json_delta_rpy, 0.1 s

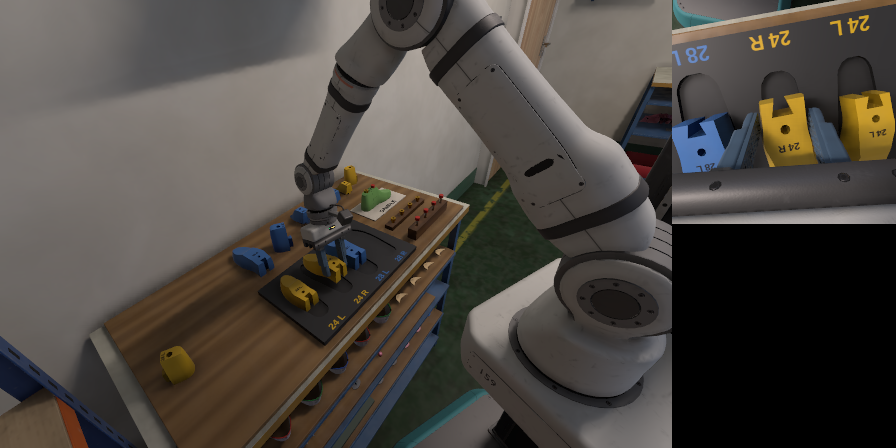R 247 -417 77, 1 27 -96, 96 25 8, 45. Base. Camera 462 78 589, -34 -74 -58, -88 47 -8

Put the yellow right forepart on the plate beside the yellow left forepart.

{"arm": {"position": {"x": 0.0, "y": 0.4, "z": -0.6}, "grip": 0.26}}
